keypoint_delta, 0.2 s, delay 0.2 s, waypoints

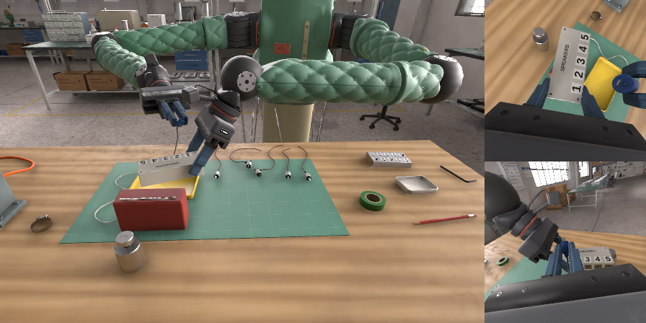R -141 219 556, 48 21 -85, -87 -5 -50, 14. L -111 301 508, -53 82 -20, -35 0 94, 56. Camera 1276, 0 51 86, 100 0 0

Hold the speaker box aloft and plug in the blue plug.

R499499500488499493512500507 L498498507503499491496500510
